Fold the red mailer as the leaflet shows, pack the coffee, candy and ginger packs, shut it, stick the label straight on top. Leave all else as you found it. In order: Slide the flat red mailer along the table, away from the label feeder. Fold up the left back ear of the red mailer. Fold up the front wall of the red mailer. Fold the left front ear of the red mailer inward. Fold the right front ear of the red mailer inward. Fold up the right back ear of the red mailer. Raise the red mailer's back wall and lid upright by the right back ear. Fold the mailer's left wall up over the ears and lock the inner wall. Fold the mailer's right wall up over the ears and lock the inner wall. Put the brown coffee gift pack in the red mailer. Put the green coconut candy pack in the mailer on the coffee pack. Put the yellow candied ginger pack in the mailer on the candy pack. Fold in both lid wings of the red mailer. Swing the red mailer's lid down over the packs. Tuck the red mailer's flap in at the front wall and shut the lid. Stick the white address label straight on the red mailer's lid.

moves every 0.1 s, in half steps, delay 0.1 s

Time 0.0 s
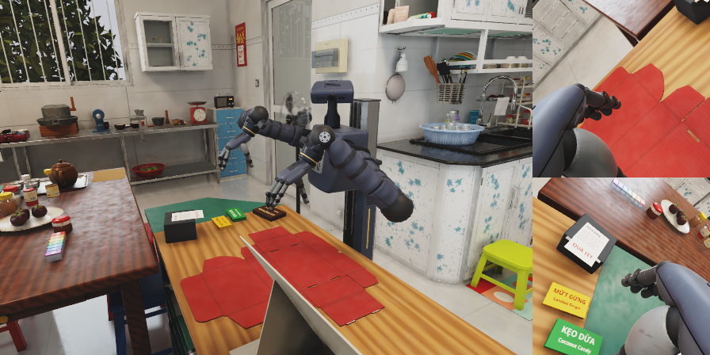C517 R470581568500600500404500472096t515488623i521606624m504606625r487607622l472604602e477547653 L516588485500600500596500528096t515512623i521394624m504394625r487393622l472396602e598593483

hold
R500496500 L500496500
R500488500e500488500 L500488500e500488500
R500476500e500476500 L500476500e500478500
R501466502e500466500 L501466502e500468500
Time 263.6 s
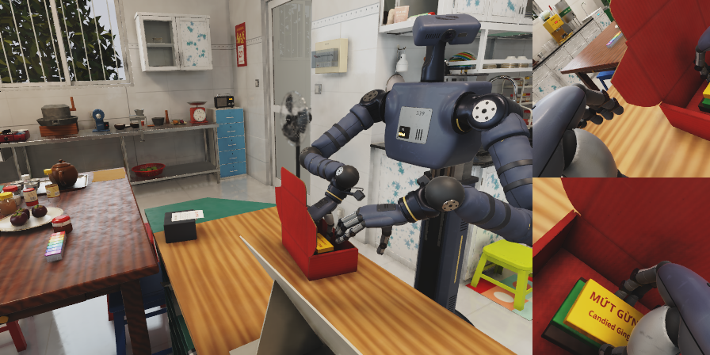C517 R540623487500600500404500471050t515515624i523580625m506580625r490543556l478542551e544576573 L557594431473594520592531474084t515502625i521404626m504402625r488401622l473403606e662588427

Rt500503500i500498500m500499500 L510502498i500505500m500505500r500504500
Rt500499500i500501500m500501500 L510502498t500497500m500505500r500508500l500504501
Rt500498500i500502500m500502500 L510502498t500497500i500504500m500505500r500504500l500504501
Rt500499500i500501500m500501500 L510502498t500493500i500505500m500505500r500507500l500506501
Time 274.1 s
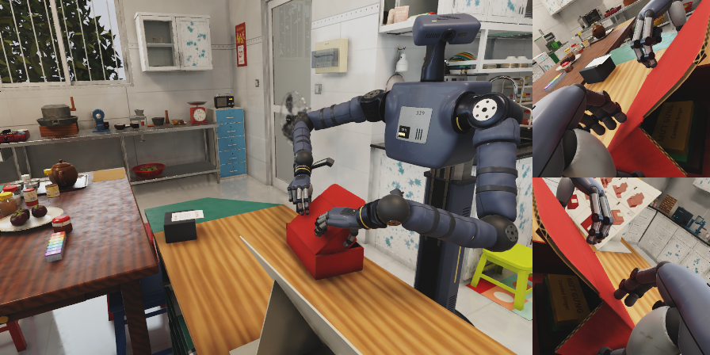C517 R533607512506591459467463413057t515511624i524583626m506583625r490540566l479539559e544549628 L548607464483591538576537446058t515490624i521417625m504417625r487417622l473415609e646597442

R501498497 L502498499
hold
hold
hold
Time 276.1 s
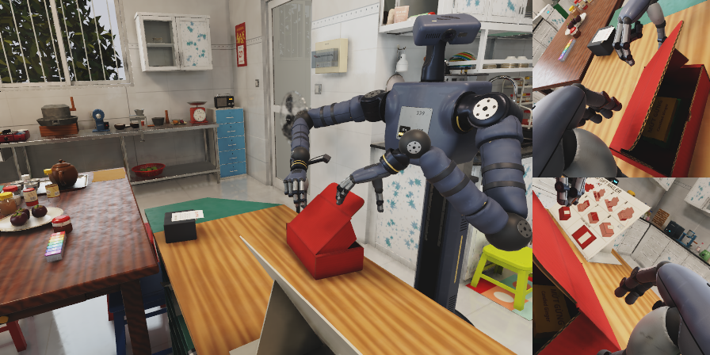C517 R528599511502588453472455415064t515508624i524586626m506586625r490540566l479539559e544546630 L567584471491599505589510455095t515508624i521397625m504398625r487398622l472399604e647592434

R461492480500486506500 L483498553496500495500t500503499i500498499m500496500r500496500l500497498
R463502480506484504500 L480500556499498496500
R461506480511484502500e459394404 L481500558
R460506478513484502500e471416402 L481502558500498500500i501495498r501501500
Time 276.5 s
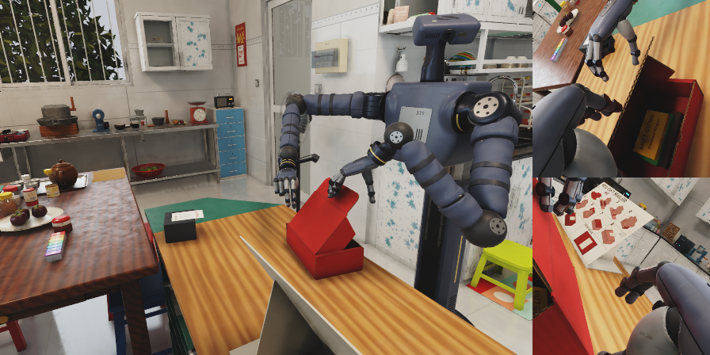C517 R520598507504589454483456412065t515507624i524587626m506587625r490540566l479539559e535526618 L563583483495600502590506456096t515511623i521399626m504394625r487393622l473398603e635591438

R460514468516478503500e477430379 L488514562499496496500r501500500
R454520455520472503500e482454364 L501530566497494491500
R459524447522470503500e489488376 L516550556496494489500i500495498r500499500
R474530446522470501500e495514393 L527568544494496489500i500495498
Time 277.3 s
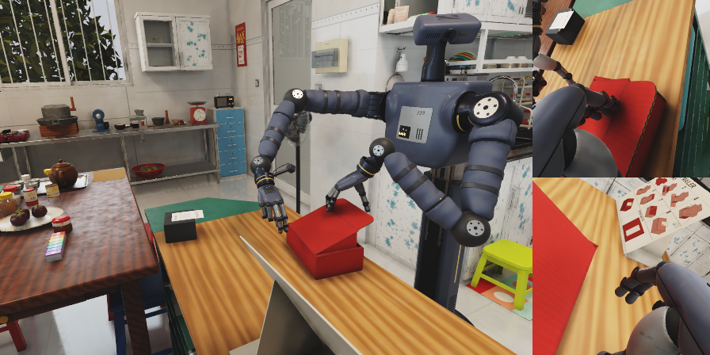C517 R510612489514597480519478404065t515507624i524587626m506587625r490540566l479539559e529519573 L567602501507600497592493461096t515512623i521392623m504394625r488393622l473398604e634597450

R532560478502486499500e504564482 Li501500500e503504503
R536528493500492500500e499532503 Li500502501
R524508502500496500500e500506511
Re499502504
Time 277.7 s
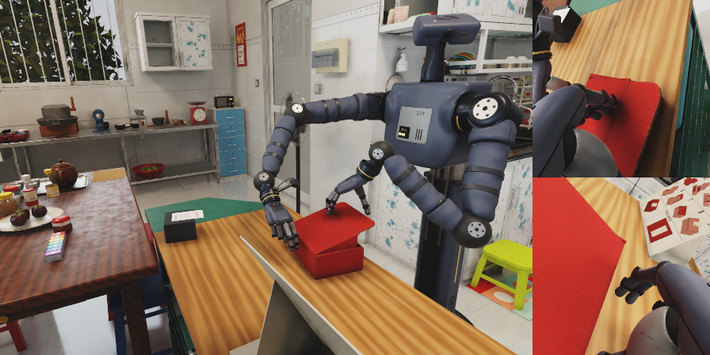C517 R517623485516597483528479406065t515507624i524587626m506587625r490540566l479539559e529532568 L567603501507600497592493460096t515512623i521392623m504394625r488393622l473398603e635598450

Li500502501
R500500500
hold
hold
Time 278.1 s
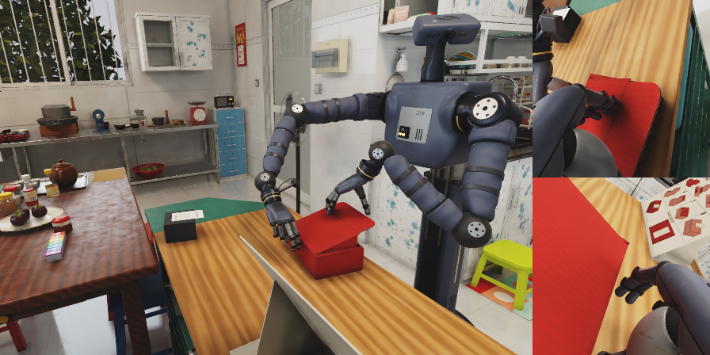C517 R518623485517597484528479406065t515507624i524587626m506587625r490540566l479539559e529533569 L567603501507600497592493460096t515512623i521394624m504394625r488393622l472398603e635598450

R505498502 L489504498501500504500
R510500505 L477508496504500511500
R514500508e497504520 L479502495509500520500
R514500508 L489492493512500527500
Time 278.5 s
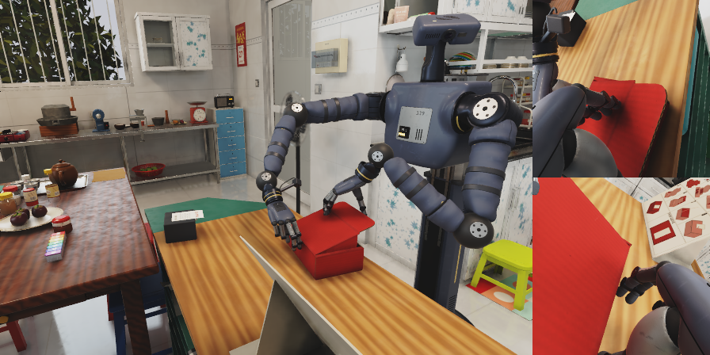C517 R519623486516597484528479406065t515507624i524587626m506587625r490540566l479539559e529532570 L563604501501600499592498460096t515512623i521394624m504394625r488393622l472397603e636599450

L495490493514500531500t500499500
R507500502i501499500 L497492492514500533500
R506500500500498500500 L497498491514500533500t497496501
Ri502498500 L494506489514500531500t495495502
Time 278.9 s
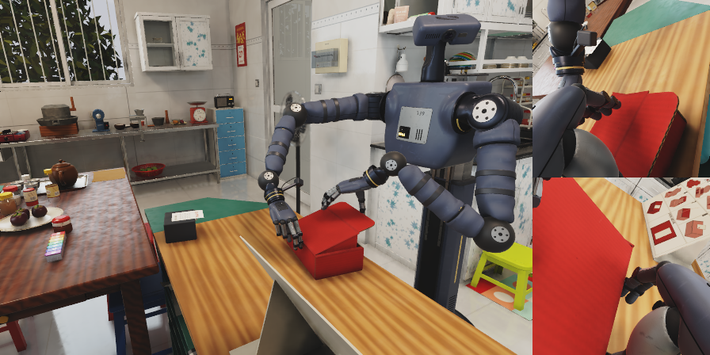C517 R520623487516597483527479406066t515507624i522588625m506587625r490540566l479539559e529533572 L562602500479597509589523462096t520516622i521394624m504394625r488393622l472397603e649601448

R504500501 L484512487512500532500t493494502
Ri503499500 L473516484510500528500t491492502
L464518483507500519500t489486504
L455518482t487482505
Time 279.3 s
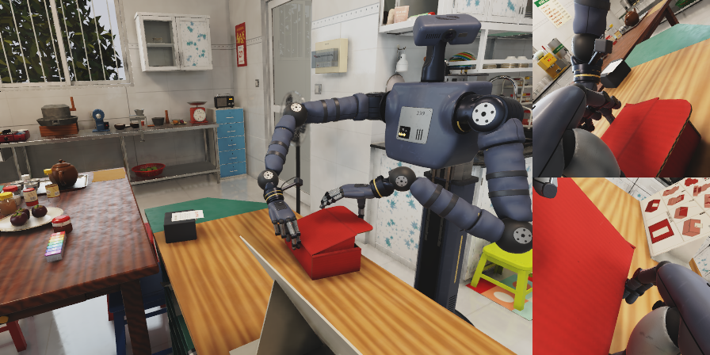C517 R518622487515597483526480406065t515507624i519586625m506587625r490540566l479539559e529532572 L559604499461590517584543465096t525523619i521395624m504394625r488393622l472397603e662601447

L449516482500502506500t481481505
Ri507500500 L454514485t484482505
Ri506499500 L473508491t489487502
Ri506499500
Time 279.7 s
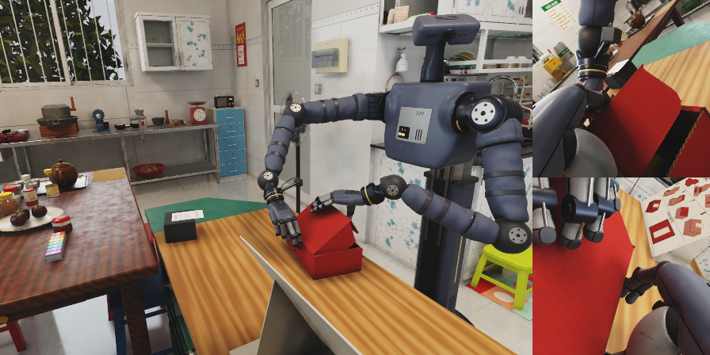C517 R519623487516597483527479406065t515507624i523587625m506587625r490540566l479539559e529532573 L550607495458589518582545466096t512508624i521392624m504394625r488393622l472397603e659601446

Lt495494500
Lt498498500
Ri502500500 Lt499500500i500503501
Ri501500500 Lt500501500
Lt501502499
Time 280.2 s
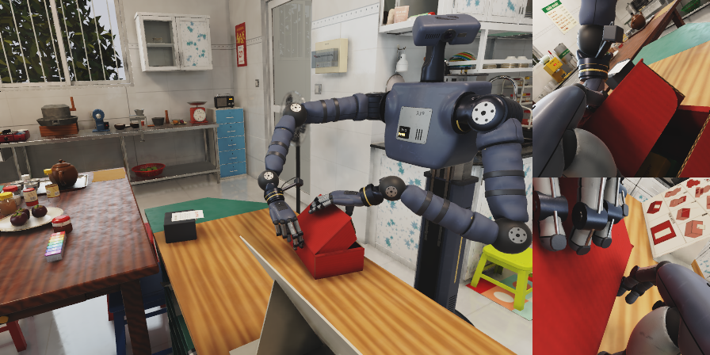C517 R520623487516597483527479406065t515507624i526586625m506587625r490540566l479539559e529532573 L550607495458589518582546465096t509505624i521394624m504394625r488393622l472397603e658601446

Ri500501500 L500502500t502502499
Lt503502499
Ri500501500
Ri500501500 Lt501500500
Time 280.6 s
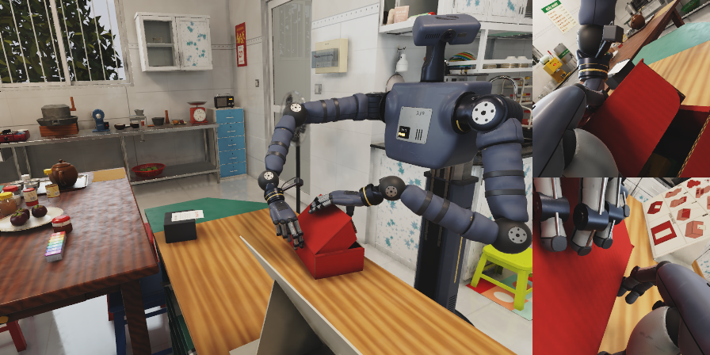C517 R520623487516597483528479406065t515507624i525586625m506587625r490540566l479539559e529532573 L550607495458589518582546465096t513508623i521394624m504394625r488393622l472397603e658601446

Ri500501500
Ri500501500 Lt501499500
Ri500501500
Lt500499500i500503501
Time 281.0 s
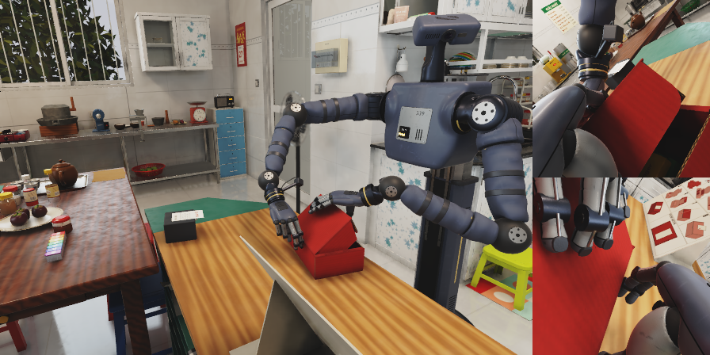C517 R520623487516597483528479406065t515507624i524586625m506587625r490540566l479539559e529532573 L550607495458589518582546465096t515508623i521394624m504394625r488393622l472397603e658601446

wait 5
Ri500502500
hold
Li500504500
Ri501502500 Lt498499500i500504501
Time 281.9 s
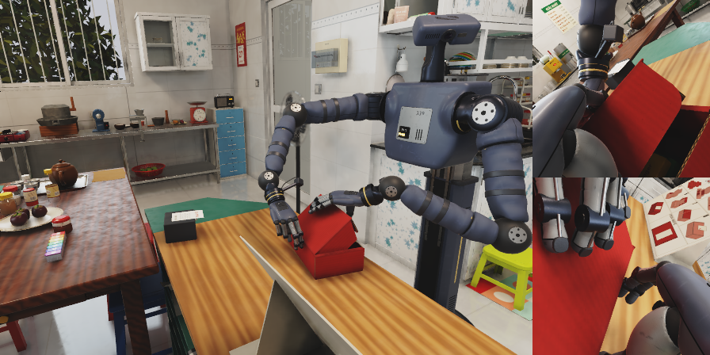C517 R520623487516597483528479406065t515507624i523587625m506587625r490540566l479539559e529532572 L550607495458589518582546465096t516509623i521394624m504394625r488393622l472397603e658601446

Li500505501
Li500507502
Li500508502
Li500510503
Ri502501500
Li500512503
hold
Lt497498501i500512503
hold
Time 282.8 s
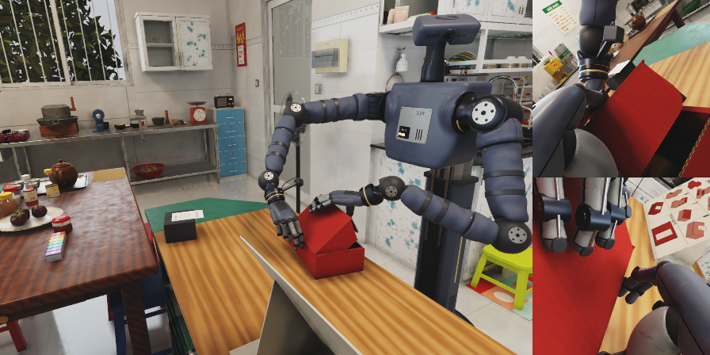C517 R520623487516597483528479406065t515507624i524587626m506587625r490540566l479539559e529532572 L550607495457589518582546465096t516511622i521397625m504394625r488393622l472397603e658601446

hold
hold
Ri500501499
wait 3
Lt498496500
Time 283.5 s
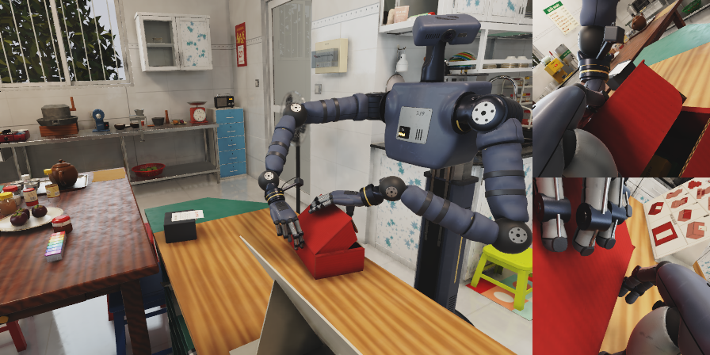C517 R520623487516597483528479406065t515507624i524587625m506587625r490540566l479539559e529532572 L550607495457589518582546466096t515511623i521397625m504394625r488393622l472397603e658601446

Ri501501501
hold
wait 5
L499504498497502497500t498495502i500512503m500504500r500503500l500501501
L492508496493504488500i501513503m500502500l500501500
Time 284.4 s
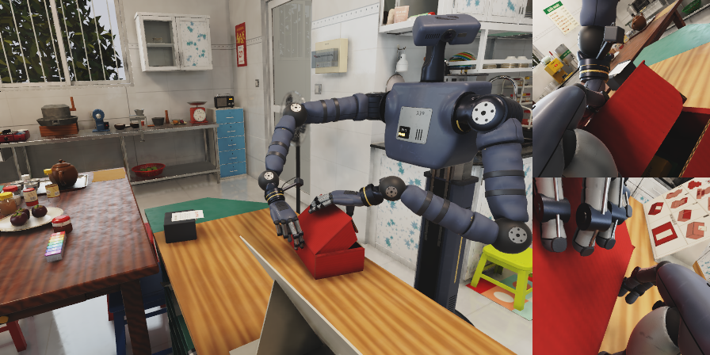C517 R520623487516597483528479406065t515507624i524587626m506587625r490540566l479539559e529532572 L550607495457589518582546466096t516509622i521398625m504394625r488393622l472397603e658601446

L485512495490504478500t498494502i501515503m500504500r500505500l500502501
L485516495489504474500t497494501i501515503
L493520498487504471500i501516503l500502501
L503524503485504469500t496494501l500501501
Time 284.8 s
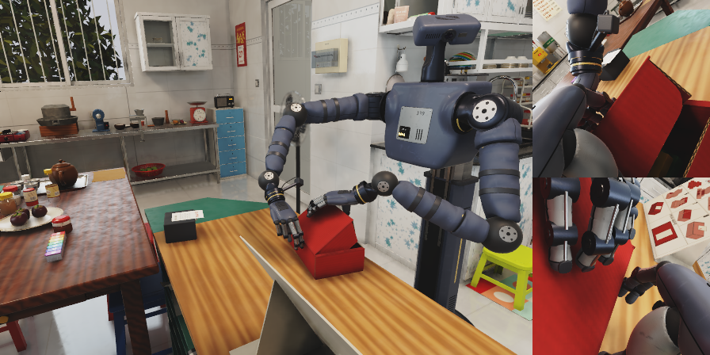C517 R520623487516597483528479406065t515507624i524587626m506587625r490540566l479539559e529532572 L548608494469594514586534462094t517508623i521400626m504398625r488398622l472399604e651599444

Ri501500499 L511520507485502471500t495495501i500511502
L510514503490500478500i499508502
Li500508502
Li500508502
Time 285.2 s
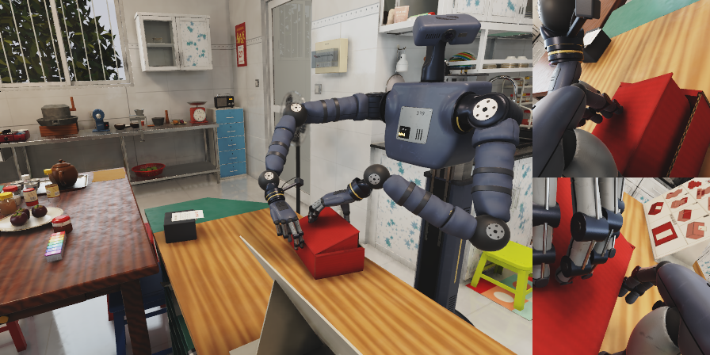C517 R520623487516597483528479406065t515507624i524587625m506587625r490540566l479539559e529532572 L550611495484598508590518460093t516509623i521402627m504398625r488398622l472399604e643598445

Lt495494501
Ri501501501 L500510500t494496500i501504501m500498500r500497500l500498499
L503510503495504491500i501503501
L506510504493504486500t494497499i501501500m500497500r500497500l500497498
Ri501500500 L507508506491504482500t495498499i502499500m500497500r500497500l500497498
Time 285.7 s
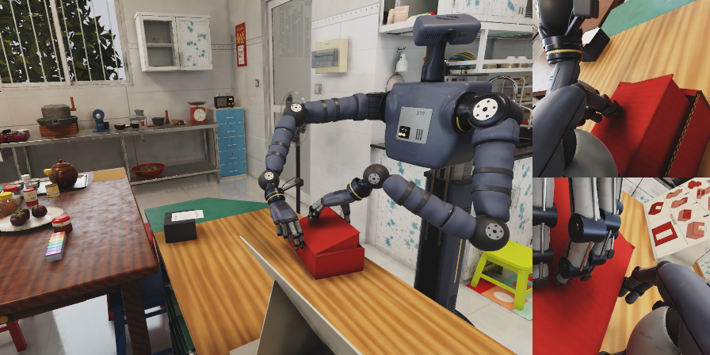C517 R520623487516597483528479406065t515507624i524587625m506587625r490540566l479539559e529532572 L550611495485599507590516459095t516509623i520401626m504397625r488396622l472398604e642598445

L507508508491504480500i502499500
L505512509489504476500i503498500
L503518509487504471500i503498500m500499500
Ri501501500 L503516508489502476500t499499500i503498499
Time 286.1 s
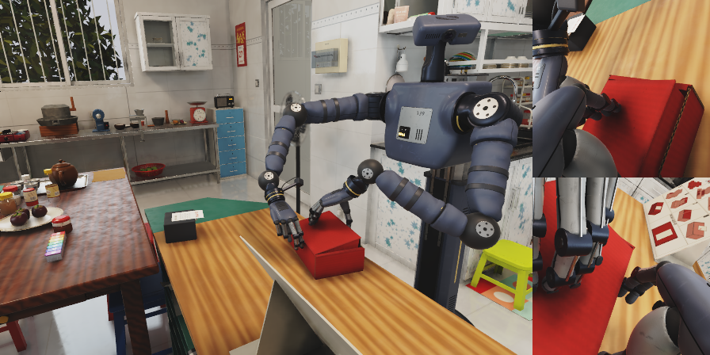C517 R520623487516597483528479406065t515507624i524586626m506587625r490540566l479539559e529532572 L552612496498600501591503458096t513509622i520398625m504394625r488393622l473398604e636596446

L501508504493502486500t502502501i501497499
Lt504504501i499497499m502500501
L503506501
Lt502502500i499499500m502501501
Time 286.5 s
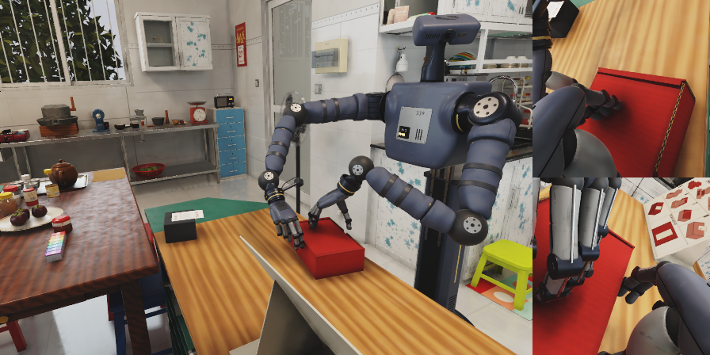C517 R520623487516597483528479406065t515507624i524587625m506587625r490540566l479539559e529532572 L552613497508600496590491458096t513510623i522395624m503393625r488393622l473398603e630595447

Lm502501501
hold
R497496503 Lm503501501
R477468519e497486527
R462440542499504503500t500502500i500501500e493470558
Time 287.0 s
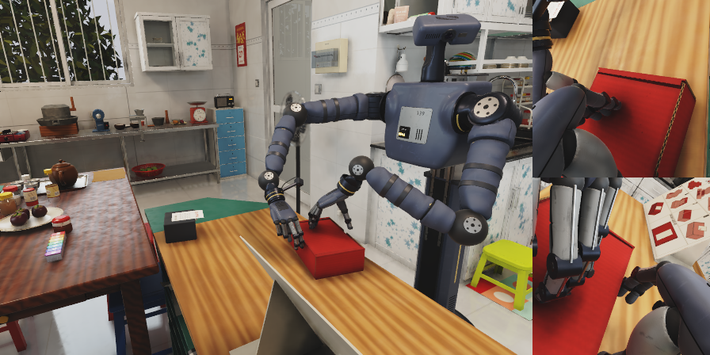C517 R520622487516597483528479406065t515507624i524587626m506587625r490540566l479539559e529532573 L552613496507600496590492457096t515512623i521395625m503393625r488393622l473398603e630595447

R477432566499516504500t500506500i499498500m500498500e496444589 Le498498501
R509438582498526507500t500510500i499496500m500496499r500500497l500500498 L504504501t500498501i500501500m502505500r500503500l499500500
R525450587499532509500t500502500i499500500m500499500r500500501l500500501 L509490473503506501500m502505500
R526462582499534509500t500505500i500498500m500497500r500501500l500501500 L512474445505512507500t500496501i500503500m501506500r500504500l500501501
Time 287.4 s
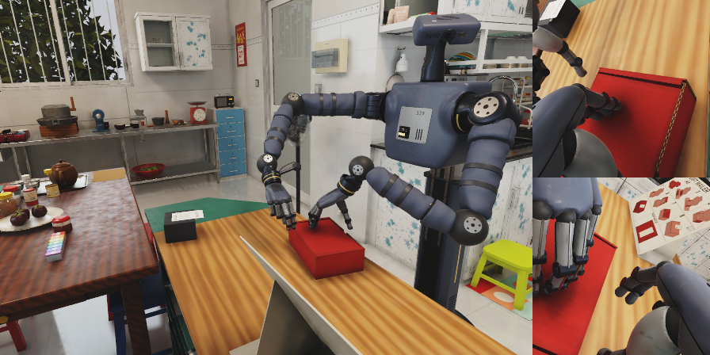C517 R516610500511598481519479404059t515512624i524586626m506585625r490540565l479539559e528522590 L552613496508600496590491457096t515512623i521396625m504393625r488394622l473398603e630594447

R512476568496534506500t500497500i500498500r500500502l500500501 L511466430506514511500t500493502i500499500m499499500r500503500
R494488553491534505500t500499500i500496500 L509470431506514511500t500487502i500501500m498499500r500504500l500501501
R480496545489536506500 L504480441507514508500t500497500i500499499m499503500
R475498541489536504500i500500499 L500488449506514504500t500498499r500504500l500503502
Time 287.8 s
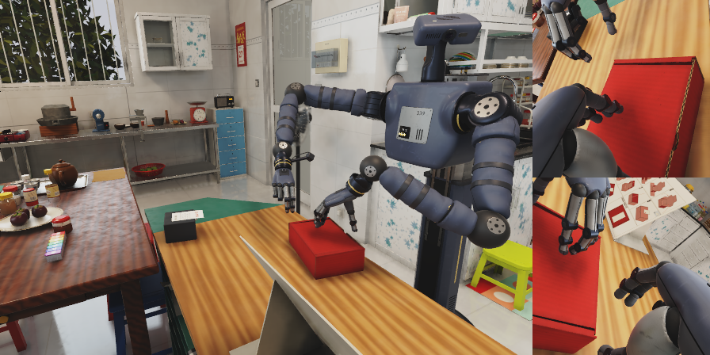C517 R518604515500597476495476403055t515513624i524583626m506582625r490540566l479539559e533515611 L554607483501600499586499449090t515504625i521401626m505397625r488399622l472399604e638591436

R471496536489536504500i500499500 L499494451505514502500i500497498m500505500r500504500l500502501
R469496531489536506500t500501500 L498494454506514504500t500497500i500500498m500505500r500504500l500503502
R467498527489536506500t500501500m500499500 L497496456506514504500i500502498m500505500r500504500
R465500526489536506500 L497496456506514504500t500495500i500504498m500505500r500504500l500504502
